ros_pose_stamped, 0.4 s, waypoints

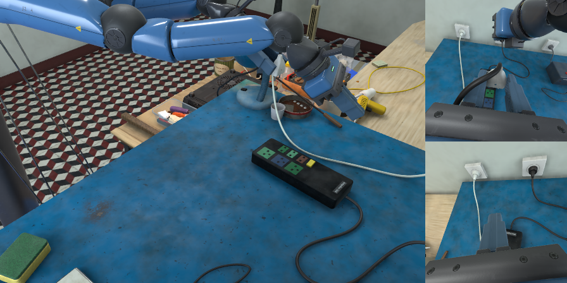R 880 -466 498, 69 -27 -67, -47 -88 -13, 0. L 745 -317 536, 59 -68 -44, -76 -65 0, 34. Camera 517 -1076 928, 9 78 -62, 99 -11 1
right_pose: {position: {x: 0.8804, y: -0.4663, z: 0.4983}, orientation: {x: 0.880, y: -0.246, z: 0.403, w: 0.041}}
right_gripper: {position: 0.0000}
left_pose: {position: {x: 0.7446, y: -0.3173, z: 0.5362}, orientation: {x: 0.772, y: -0.352, z: 0.480, w: 0.221}}
left_gripper: {position: 0.0338}

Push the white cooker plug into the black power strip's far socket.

right_pose: {position: {x: 0.8797, y: -0.4666, z: 0.3965}, orientation: {x: 0.880, y: -0.246, z: 0.403, w: 0.041}}
right_gripper: {position: 0.0002}
left_pose: {position: {x: 0.7447, y: -0.3172, z: 0.4348}, orientation: {x: 0.772, y: -0.353, z: 0.480, w: 0.220}}
left_gripper: {position: 0.0000}
